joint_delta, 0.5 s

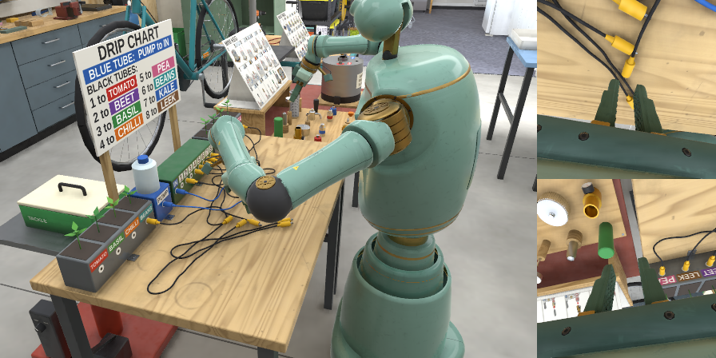R joints 122 86 -101 133 105 -92 76, 456 -360 155, 42 0 -91, 0 100 1, 30. L joints 80 54 -70 113 144 -136 -75, 412 258 61, -30 3 -95, -11 -99 1, 20. Torso joints 230. Base. Camera 75 1173 692, 26 -83 -49, -96 -29 -2

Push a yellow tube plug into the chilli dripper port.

L427483520481418522445500 B500500500
